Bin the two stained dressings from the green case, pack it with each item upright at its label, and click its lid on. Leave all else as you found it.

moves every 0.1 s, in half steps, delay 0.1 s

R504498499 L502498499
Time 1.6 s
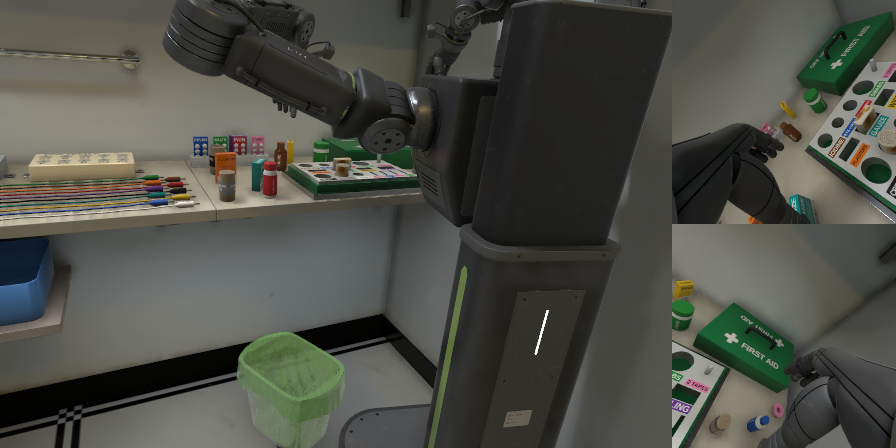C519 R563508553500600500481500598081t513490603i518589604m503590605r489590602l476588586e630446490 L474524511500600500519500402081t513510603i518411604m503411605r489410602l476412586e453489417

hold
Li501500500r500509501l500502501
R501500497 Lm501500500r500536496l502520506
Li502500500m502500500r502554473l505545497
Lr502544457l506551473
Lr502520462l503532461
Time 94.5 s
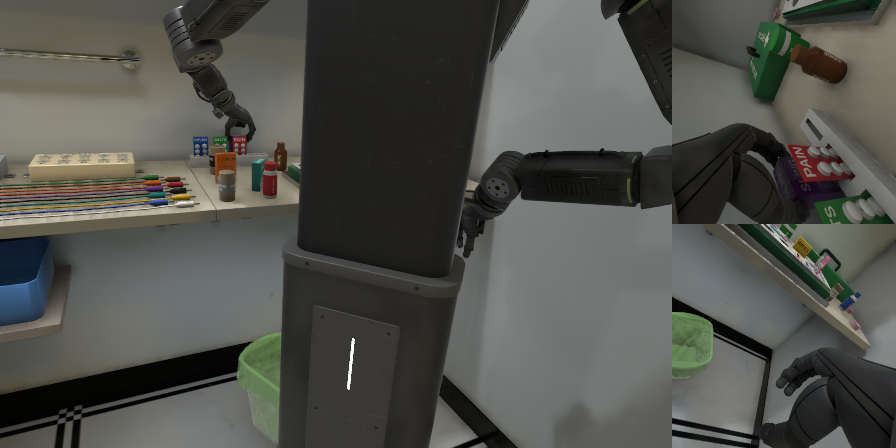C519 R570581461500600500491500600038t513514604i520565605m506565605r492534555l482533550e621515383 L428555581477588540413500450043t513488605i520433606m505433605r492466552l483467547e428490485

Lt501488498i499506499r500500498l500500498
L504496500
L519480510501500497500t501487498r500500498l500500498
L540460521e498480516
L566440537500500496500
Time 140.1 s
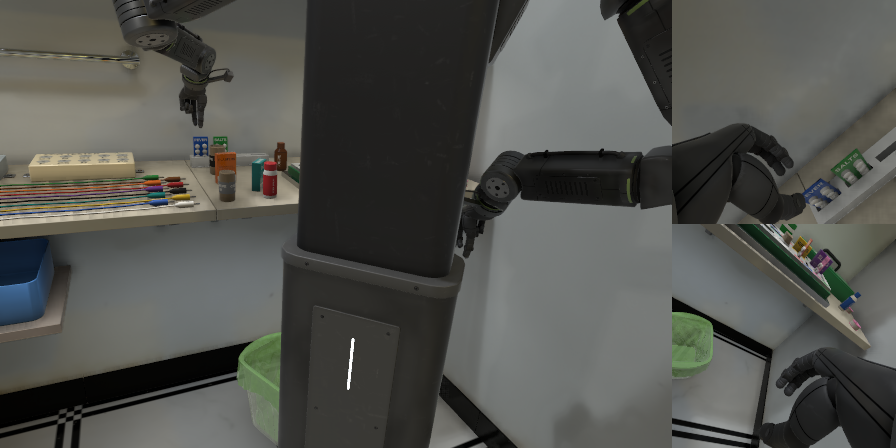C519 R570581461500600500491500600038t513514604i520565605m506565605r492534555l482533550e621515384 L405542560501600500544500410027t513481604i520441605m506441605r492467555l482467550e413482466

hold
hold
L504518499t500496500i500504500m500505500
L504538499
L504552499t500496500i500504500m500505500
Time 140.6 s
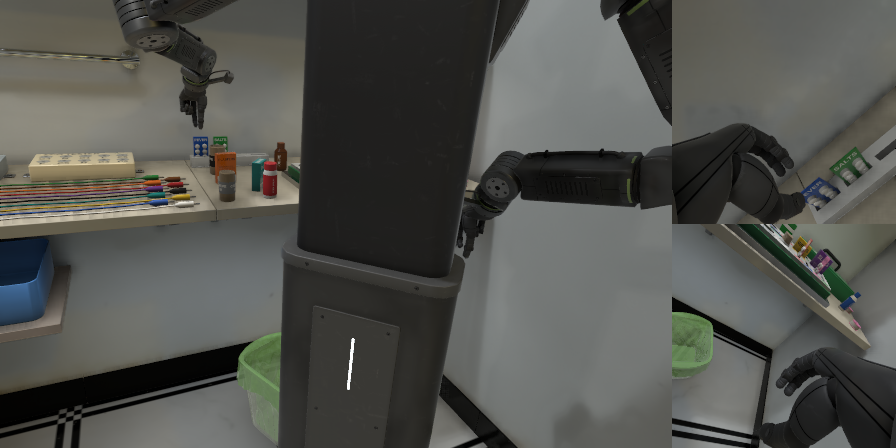C519 R570581461500600500491500600038t513514604i520565605m506565605r492534555l482533550e621515384 L406544560500600500544500410024t513479604i520443605m506443605r492467555l482467550e413483466

L504552500500502500500t500497500i500505500m500505500
L504536499t500497500m500505500
Lt500497500i500505500m500505500
L503502497501500502500t499497500i500505500m500505500
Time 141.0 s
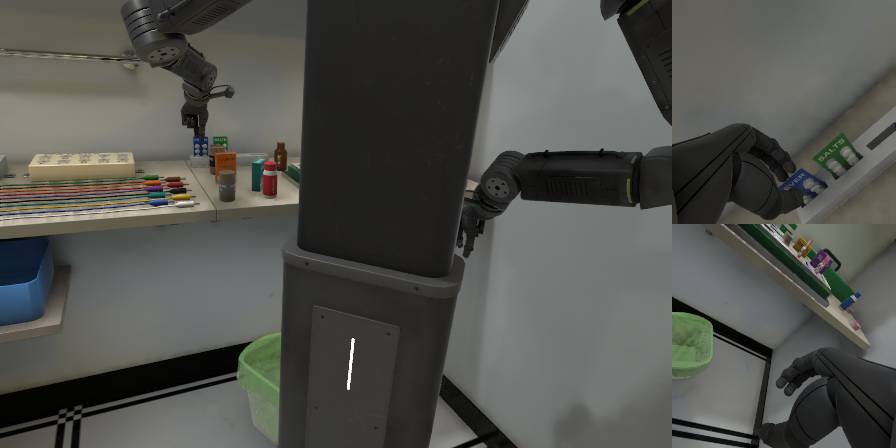C519 R570581461500600500491500600038t513514604i520565605m506565605r492534555l482533550e621515384 L406553561501600500544499410014t513475604i520448605m506449605r492467555l482467550e416488467

Lt499497500i500505500m500505500
Lt500496500i500505500m500505500
Lt500496500i500505500m500505500
Lt500496500i500505500
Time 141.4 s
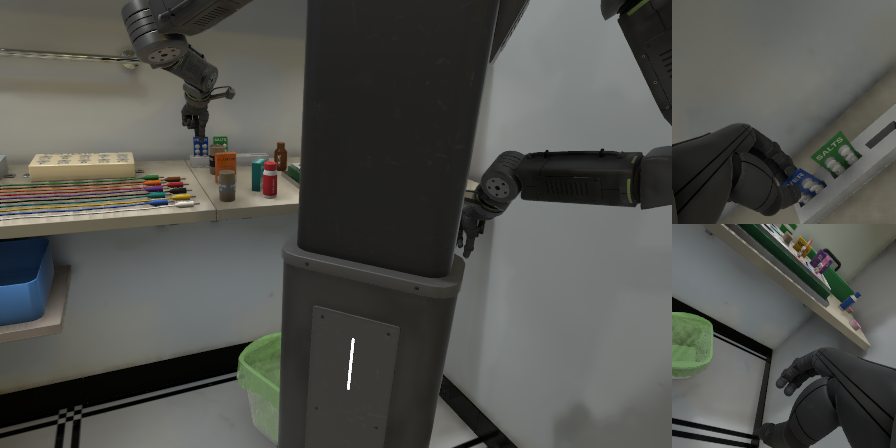C519 R570581460500600500491500600038t513514604i520565605m506565605r492534555l482533550e621515384 L406553561500600500544500410004t513471604i520454606m506455605r492467555l482467550e416489467

Lt500496500
Lt500498499i500502499m499502499
Lt501493497i499503498m499504497r500499499l500500499
Lt501489495i499505497m499506496r500500497l500500498
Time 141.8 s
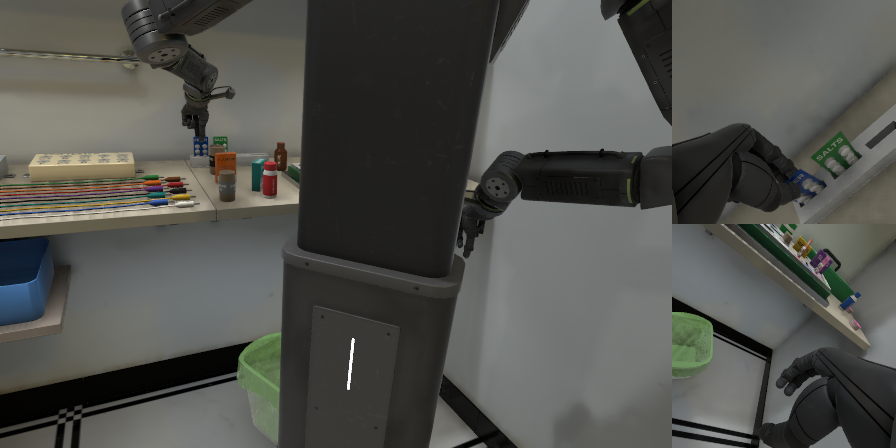C519 R570581461500600500491500600038t513514604i520565605m506565605r492534555l482533550e621515384 L406553561500600500544500410001t512470605i520457606m505457606r492467555l482467550e416489467

Lt501488496
Lt501489497m500505498r500500498l501500498
L501492497r500500498l501500498
L501468497r500500498
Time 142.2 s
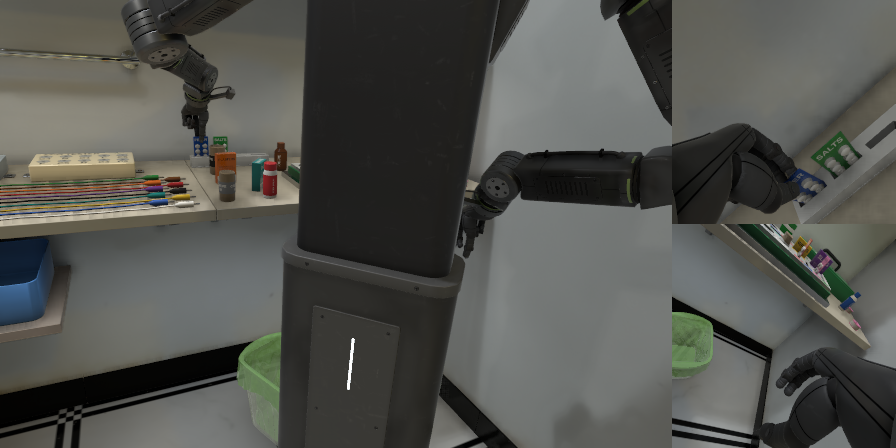C519 R570581461500600500491500600038t513514604i520565605m506565605r492534555l482533550e621515384 L406553561500600500544500410000t513469604i520457605m505457605r492466552l482467548e416489467

L499436498500502500500m499506497r500500498l500500498
L501404497501510502500
L509386496501520502500r500500498l500500498
L533392492501532504500
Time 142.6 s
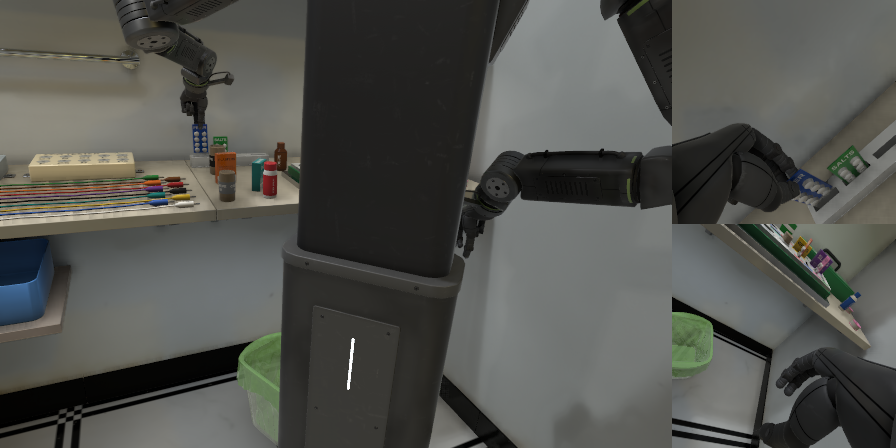C519 R570581461500600500491500600038t513514604i520565605m506565605r492534555l482533550e621515384 L406541560499600500541500409000t513468604i520457605m505457605r492467550l482467546e413483466

L563412486501540504500
L593446479501542504500
L614474473501542504500r500499499l500499499
L626490471501542504500e498502488
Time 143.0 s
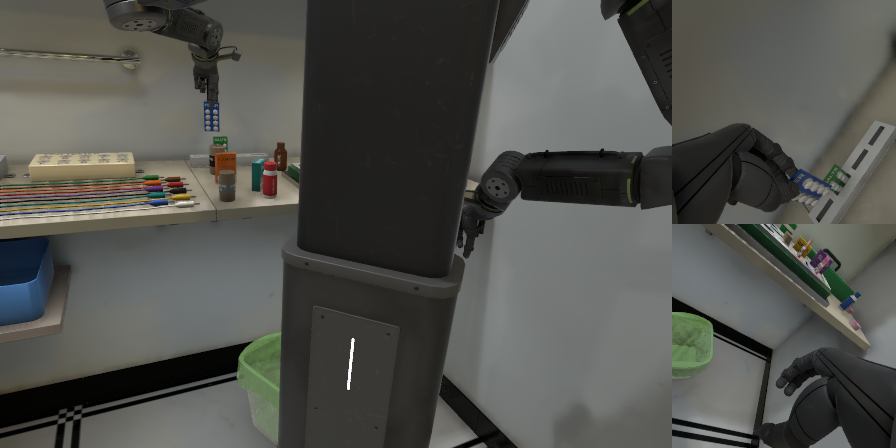C519 R570581460500600500491500600038t513514604i520565605m506565605r492534555l482533550e621515384 L418528558497600501519502402000t513468604i520457605m505457605r492467549l482467544e409476462

L632498469501540504500e497494499
L632500469501540504500
L632500469501540504500r500499499l500499499
L632498469501540504500
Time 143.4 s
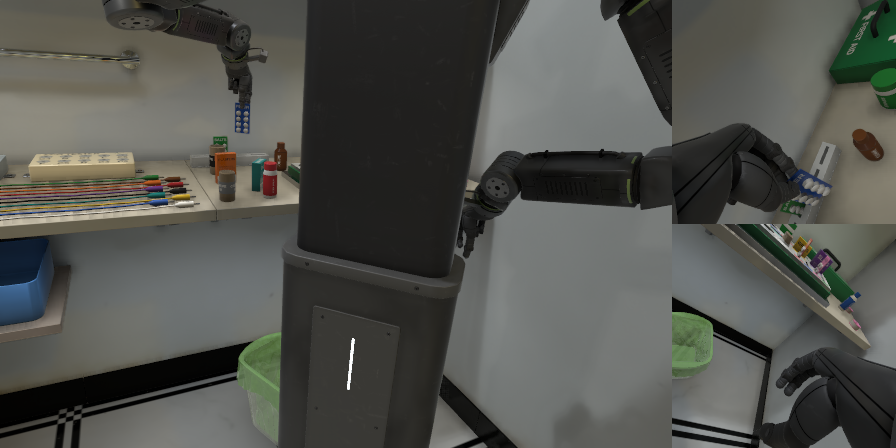C519 R570581461500600500491500600038t513514604i520565605m506565605r492534555l482533550e621515384 L440527554494600504494503400000t513468604i520457605m505457605r492466548l482466544e409476461

L633498468501540502500
L633500468501540502500
L630500470501540502500r499499500
L628500470501538504500
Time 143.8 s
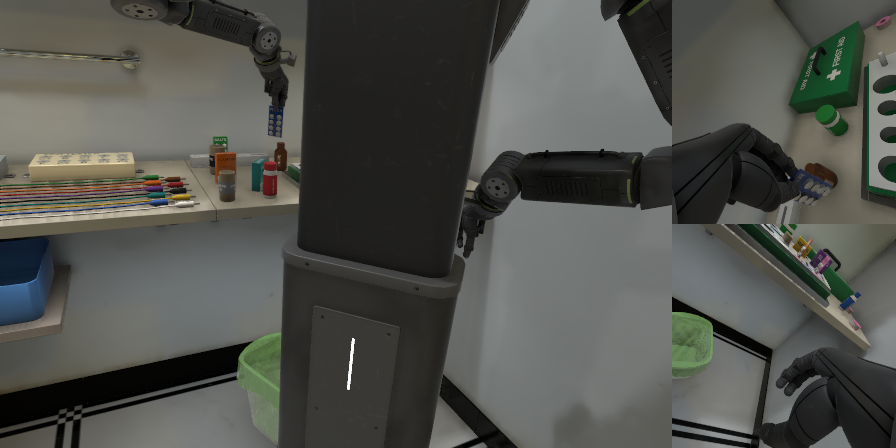C519 R570581461500600500491500600038t513514604i520565605m506565605r492534555l482533550e621515384 L463527549492600506470503405000t513468604i520457605m505457605r492465547l482465543e410471468

L630498470501540504500
L634498470501540502500
L634496470501540502500
L634496470501540504500
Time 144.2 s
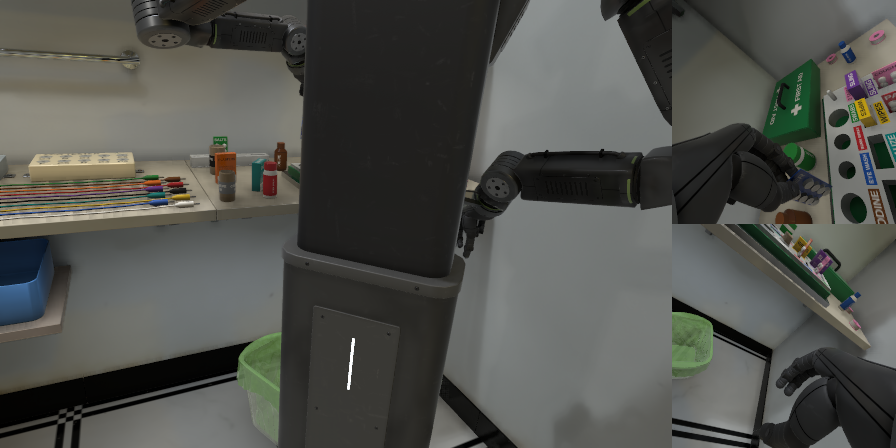C519 R570581460500600500491500600038t513514604i520565605m506565605r492534555l482533550e621515384 L486527544491599508448502414000t513468604i520457605m505457605r491464547l482465543e416482474

L632496469501540504500
L632498469503540503500
L630498470503540503500
L630498470501540504500e583530554
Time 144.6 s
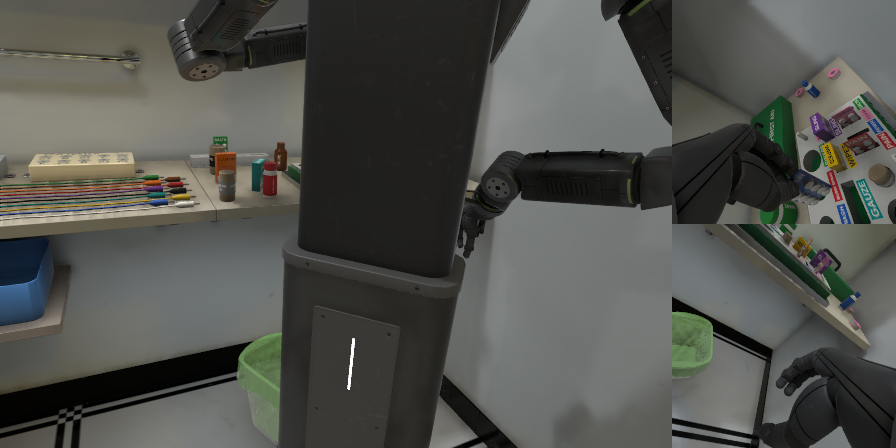C519 R570581461500600500491500600038t513514604i520565605m506565605r492534555l482533550e621515384 L510527539491599511429501429000t513468604i520457605m505457605r491464547l482465543e430496482

L625502469501540504500e577508561
L610524473501540502500e564500550
L586548478501536502500e552508529
L551570487501524502500
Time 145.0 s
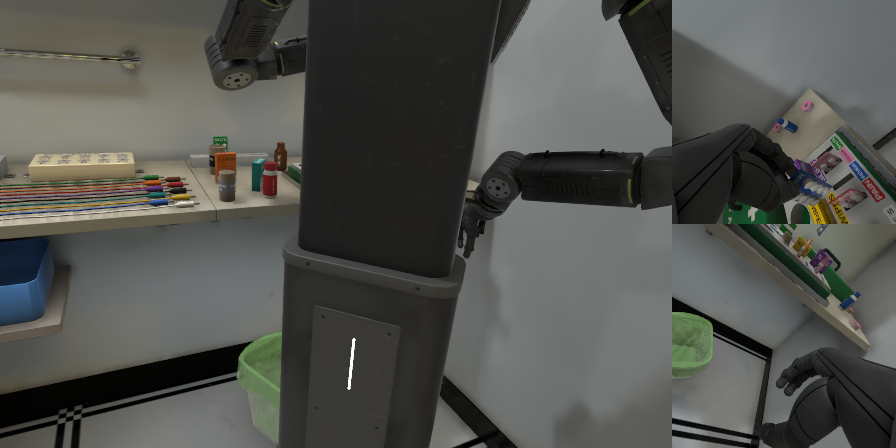C519 R570581461500600500491500600038t513514604i520565605m506565605r492534555l482533550e621515383 L531530535491599514414500449000t513468604i520457605m505457605r491464547l482465543e444500492

L521576492500512500500
L502558495
hold
L497508499
